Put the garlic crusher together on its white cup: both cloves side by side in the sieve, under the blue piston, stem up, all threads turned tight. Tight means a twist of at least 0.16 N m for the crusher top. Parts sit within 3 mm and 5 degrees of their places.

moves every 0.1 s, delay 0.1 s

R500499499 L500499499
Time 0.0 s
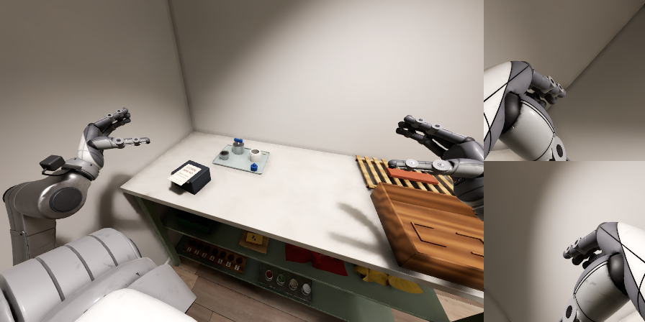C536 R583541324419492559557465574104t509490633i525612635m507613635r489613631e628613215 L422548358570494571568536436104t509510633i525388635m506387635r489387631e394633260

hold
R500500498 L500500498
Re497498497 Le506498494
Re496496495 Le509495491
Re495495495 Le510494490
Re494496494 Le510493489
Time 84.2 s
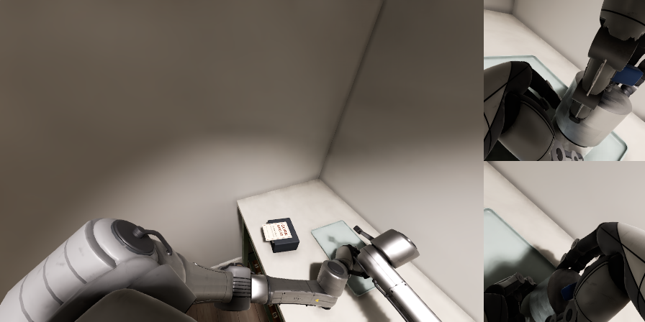C536 R626666323499600501596501528053t512513634i525579635m507586635r489580631e606629230 L623682322583554486484500401034t513485634i517418635m507452568r489454560e492643291

R500499499498543499500t500520497 Lt503463491
R498499499498519498500t500520497 Lt504463491
R498498499499505499500t500519497 Lt504463491
Rt500519498 Lt504463491
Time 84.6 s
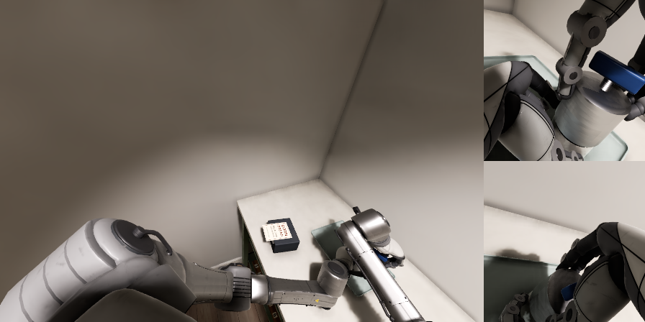C536 R626666322500600500598500479053t512513634i525579635m507586635r489580631e599629240 L623682321583554486484500401034t513485634i517418635m507452568r489454560e492643290

Rt500518498i499491499 Lt504463491
Rt500509500i499496500m500497500r500499500 Lt504463491
Rt500500499i500500499m500500501r500501500 Lt504463491
Rt500499500i500501500m500501500 Lt504463491
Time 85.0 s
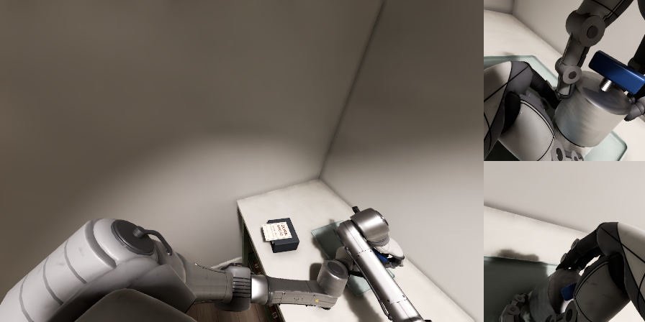C536 R626666323500600500598500478054t512512634i525580635m506586636r489580631e599629240 L623682322583554487484500401034t513485634i517418635m507452568r489454560e492643291

R499499499 Lt504463491
Rt500499500i500501500m500501499r500501500 Lt504463491
Rt500499500i500501500m500502500r500502500 Lt504463491
Rt499495500i500506500m500505500r500506500 Lt504463491
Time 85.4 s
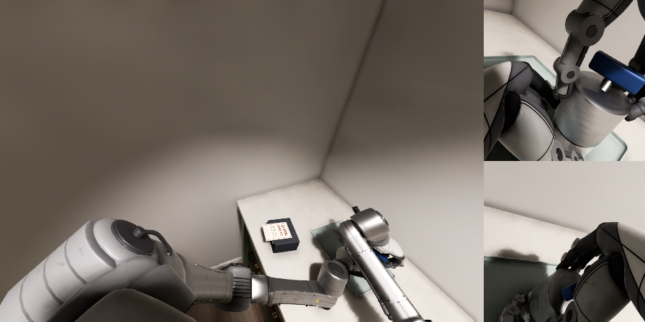C536 R626666322500600500598500478058t512510634i526582635m506588635r489582631e599629240 L623682322583554487484500401034t513485634i517418635m507452568r489454560e492643291

Rt499494500i500513500m500508500r500512500 Lt504463491
R498498500500486499500i499513500r500513500 Lt504463491
R496498501500462500500t500499500e527498468 Lt505463491
R495499499500446500500e539493454 Lt505463491
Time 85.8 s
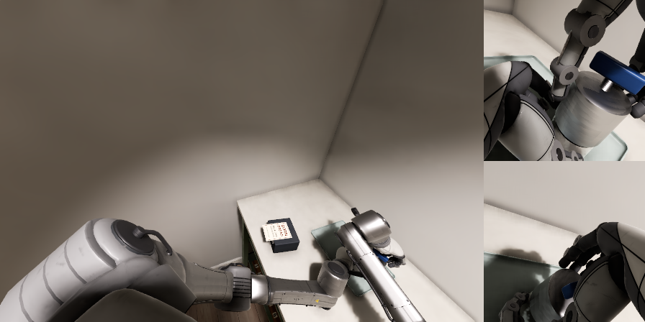C536 R626666323500600500600500504074t511505634i525595635m506596635r489596631e604629233 L623682321583554487484500401034t513485634i517418635m507452568r489454560e492643290

R495499498500442500500e542486451 Lt505463491
R494499497501442501500e541479454 Lt505463491
R494498497501442501500e540471459 Lt505463491
R494498497501441501500e540463468 Lt505463491
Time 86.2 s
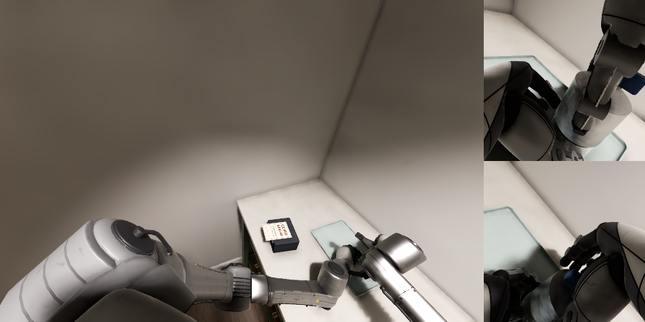C536 R624666323501600499561500579074t511506634i525596635m506596635r489596631e621620215 L623682322583554487484500401034t513485634i517418635m507452568r489454560e492643291

R495498496501441501500e539454480 Lt505463491
R496497495501445502500 Lt505463491
R498497496501450502500 Lt505463491
R500498496501453501500 Lt505463491
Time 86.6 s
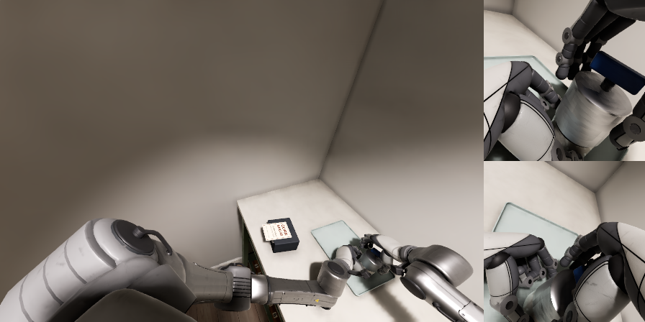C536 R622666321501600499482501598074t511506634i525596635m506596635r489596631e636599211 L623682322583554487484500401034t513485634i517418635m507452568r489454560e492643291

R501497496500455501500e513462526 Lt505463491
R501496497500456501500 Lt505463491
R499497497500453501500 Lt506463491
R500497497500447501500 Lt506463491
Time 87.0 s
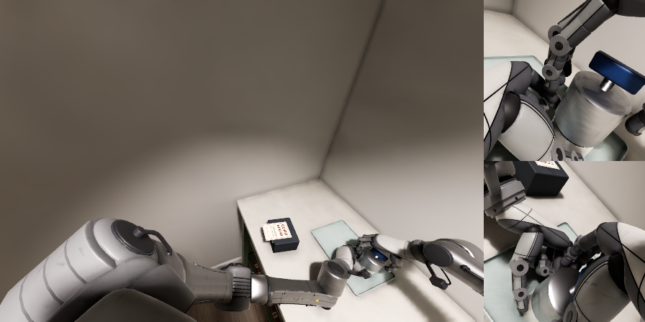C536 R624666319501600500424501565074t511506634i525596635m506596635r489596631e639588222 L623681322583554487484500401034t513485634i517418635m507452568r489454560e491643291

R500497498499442501500 Lt506463491
R501497499499441501500
R501497499499442500500
R501497499499441500500e462491566
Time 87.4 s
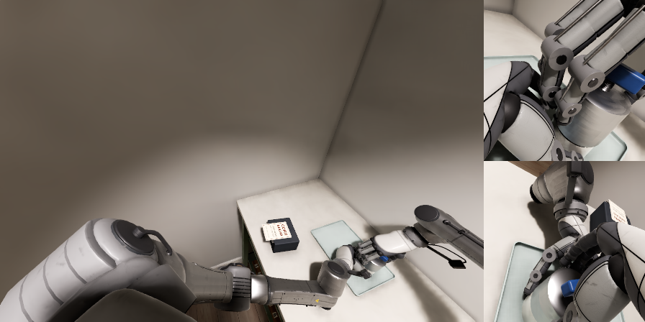C536 R625666318500600501401500484074t511506634i525596635m506596635r489596631e629588246 L623681322583554487484500401034t513485634i517418635m507452568r489454560e491643291

R502497500499441499500
R502497501499442499500
R501498501499442498500t501504500i500496500m500497500r500497500
R501497502499442498500t501505500i500494500m500495500r500495500e481494523
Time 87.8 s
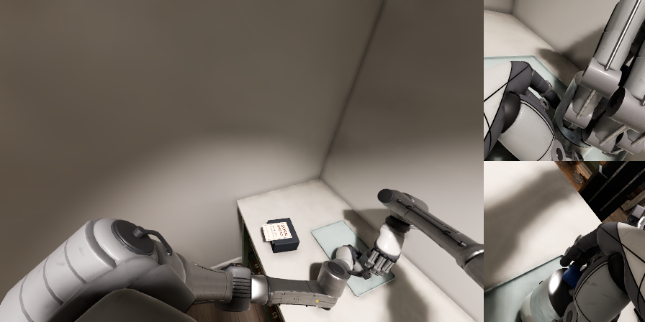C536 R627666319499600501450501414073t511506634i525595635m506596635r489596631e617586263 L623682321583554487484500401034t513485634i517418635m507452568r489454560e492643290

R500497502499455499500t501505500i500494500m500495500r500495500e490489515
R499497501499478499500t501505500i500494500m500495500r500495500
Rt501504500i500495500m500495500r500495500
R498499498t500499500i500495500m500495500r500495500
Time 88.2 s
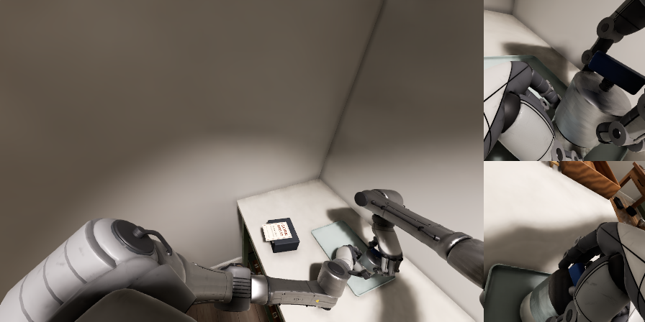C536 R627665320499600500488500401060t512512634i525587635m506589635r489589631e615583266 L623681321583554487484500401034t513485634i518418635m507452568r489454560e492643290

Rt500499500i500495500m500499500r500495500e496498505
Ri500495500m500501500r500495500
Ri500496500m500501500r500495500
Ri500495500r500495500
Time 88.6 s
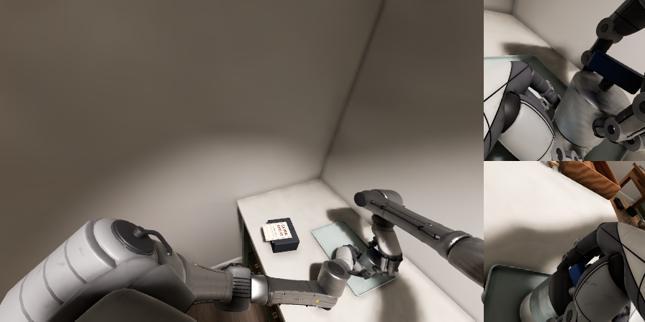C536 R627665319500600500488500401059t512510634i525581635m506589635r489583631e615582267 L623681321583554487484500401034t513485634i518418635m507452568r489454560e492643290

Rr500495500
Rt501514499i500495499m500496499r500499500
R498499498500513500500t502528496i499488497m500492498
R497499497500537499500t503539492i498482495m500490498r500497499
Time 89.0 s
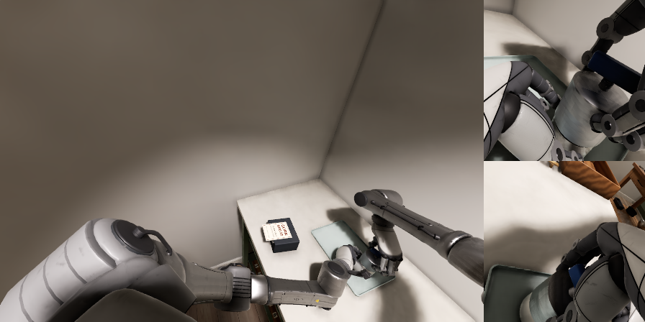C536 R627665319500600500480500402053t513513634i525579635m507587635r489581632e615582267 L623681321583554487484500401034t513485634i518418635m507452568r489454560e492643290

R495499495500552500500t502535493m500490498r500493498
R495499495500557500500t503536492i498479495m500486498e515503482
R495499496500558500500t503536492e524503470
R494499497501558501500t503537491
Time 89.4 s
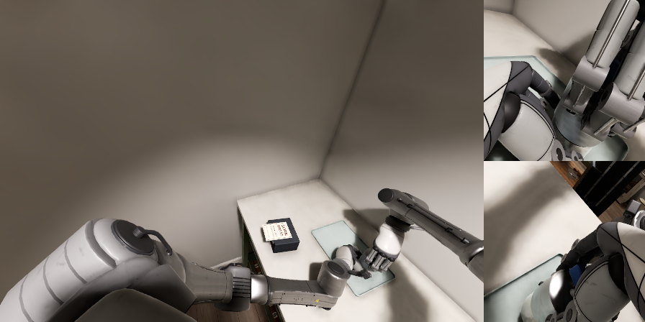C536 R626666318501600499414501448052t513514634i525578635m507586635r488580631e623584258 L623682321583554486484500401034t513485634i517418635m507452568r489454560e492643290

R494499498501558501500t503537491
R494499500501558500500t503538491
R494499501501557500500t503537491m499488497e526501445
R495499502501557500500t503537491e521497448
